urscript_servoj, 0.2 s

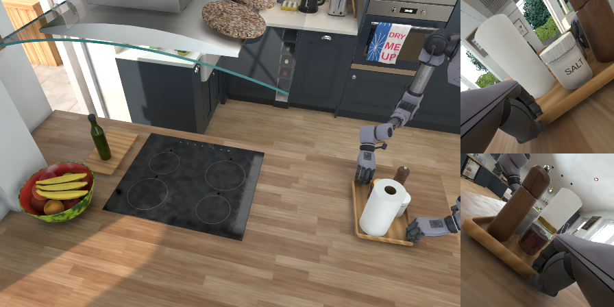R joints 2 0 101 31 -54 -38, 530 -181 29, 30 16 -94, 81 48 34, 3, tips 15 35 124, 21 53 126, 5 54 125, -11 55 122, -29 50 109. L joints 41 -5 47 44 -62 -68, 666 84 29, 15 -22 -96, -51 82 -26, 3, tips 16 -36 124, 21 -54 125, 5 -54 125, -12 -56 122, -29 -50 109. Torso joints 690. Base. Camera 1691 37 1192, -53 -48 -70, -67 74 0
servoj([0.0291, -0.0031, 1.7679, 0.5381, -0.9438, -0.6637]) # right
rq_move(246) # right
set_thumb([0.015, 0.035, 0.124]) # right
set_index([0.021, 0.053, 0.126]) # right
set_middle([0.005, 0.054, 0.125]) # right
set_ring([-0.011, 0.055, 0.122]) # right
set_little([-0.029, 0.050, 0.109]) # right
servoj([0.7194, -0.0791, 0.8244, 0.7604, -1.0749, -1.1881]) # left
rq_move(248) # left
set_thumb([0.016, -0.036, 0.124]) # left
set_index([0.021, -0.054, 0.125]) # left
set_middle([0.005, -0.054, 0.125]) # left
set_ring([-0.012, -0.056, 0.122]) # left
set_little([-0.029, -0.050, 0.109]) # left
set_torso([0.690])
set_base([0.000, 0.000, 0.0000])

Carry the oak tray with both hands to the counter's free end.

servoj([0.0283, -0.0048, 1.7501, 0.5437, -0.9212, -0.6740]) # right
rq_move(255) # right
set_thumb([0.020, 0.063, 0.113]) # right
set_index([0.020, 0.037, 0.118]) # right
set_middle([0.005, 0.045, 0.120]) # right
set_ring([-0.011, 0.047, 0.118]) # right
set_little([-0.029, 0.049, 0.109]) # right
servoj([0.7310, -0.0753, 0.7859, 0.7766, -1.0500, -1.2114]) # left
rq_move(255) # left
set_thumb([0.020, -0.062, 0.113]) # left
set_index([0.020, -0.040, 0.119]) # left
set_middle([0.005, -0.043, 0.119]) # left
set_ring([-0.012, -0.050, 0.119]) # left
